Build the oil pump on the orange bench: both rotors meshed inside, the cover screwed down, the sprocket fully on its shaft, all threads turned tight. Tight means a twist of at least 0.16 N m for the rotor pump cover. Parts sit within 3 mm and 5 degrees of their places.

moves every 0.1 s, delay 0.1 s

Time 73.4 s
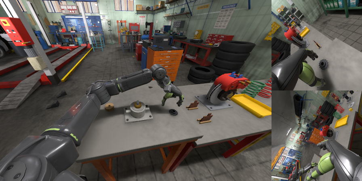C536 R613534262435492576574518565096t515488623i521606624m504606625r487607622l472604602e608604185 L554598347499600500400499497078t515500624i523407626m506407625r490460566l479461560e459565333 E523536

L514519500
L505510500500500499500
hold
hold
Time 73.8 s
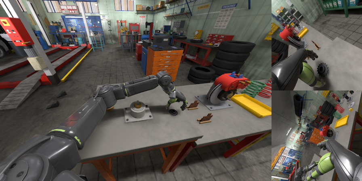C536 R613534262435493576574518565096t515488623i521606624m504606625r487607622l472604602e608604185 L559603347500600500400500498078t515500624i523407626m506407625r490460566l479461560e463568332 E523536

hold
hold
hold
L498498500
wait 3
L499508499t500496500i500504500m500504500
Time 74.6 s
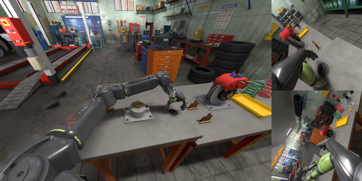C536 R613534262435492576574518565096t515488623i521606624m504606625r487607622l472604602e608604185 L558603348500600500400500498078t515500624i523407626m506407625r490460566l479461560e462568332 E523536

L499518499500501500500
L499520500t500498500i500499500m500501500
L500515500t500493500i500501500m500503500r500500499l500500499
L499508499t500499500i500499500m501500500r500500501l500501500
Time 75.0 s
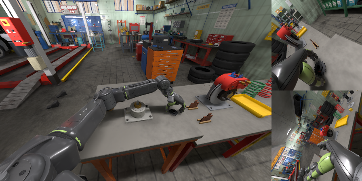C536 R613534262435492576574518565096t515488623i521606624m504606625r487607622l472604602e608604185 L559611348500600500400500499071t515495624i523409626m506410625r490460566l479460559e462572331 E523536

Lt500496500i500502500m500503500r500500499
L499499500t500502500m500499500r500500501
Lt500495500i500504500m500505500
Lm500505500
Li500504500m500505500
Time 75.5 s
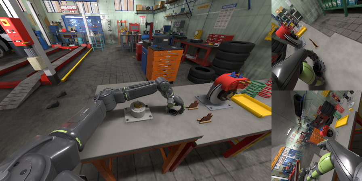C536 R613534262435492576574518565096t515488623i521606624m504606625r487607622l472604602e608604185 L559612348500600500400500499061t515490624i523413626m506415625r490460566l479461560e462573331 E523536

Lt500496500i500504500m500505500
Lt500496500i500504500m500505500
Lt500496500i500504500m500505500
Lt500496500i500504500m500505500
